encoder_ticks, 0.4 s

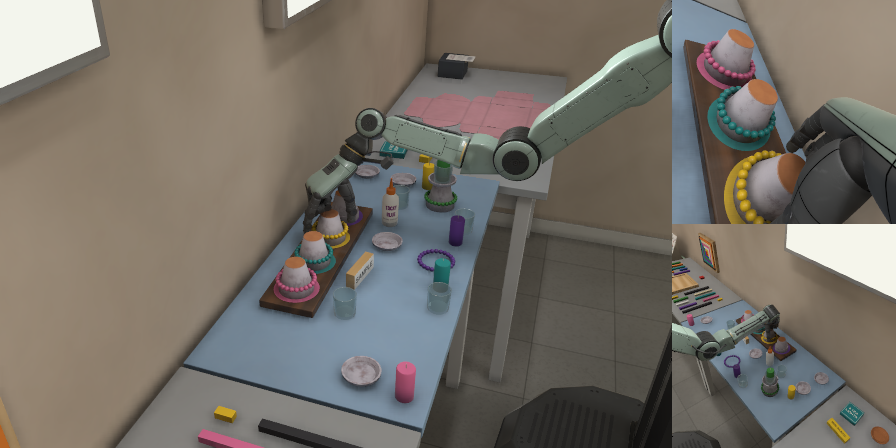R joints -5 36 64 27 -74 -48, 755 162 886, 1 1 -100, 63 78 1, 70, tips 19 -4 148, 19 116 150, 8 54 81, -13 49 73. Torso joints 681. Base. Camera 151 1353 1699, 38 -77 -52, -90 -44 -1
1993,2462,2773,2359,1206,1503,70,19,-4,148,19,116,150,8,54,81,-13,49,73,681,0,0,2048

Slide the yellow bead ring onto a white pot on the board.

1993,2445,2879,2350,1126,1544,70,19,-4,148,19,116,150,8,53,92,-13,48,79,681,0,0,2048
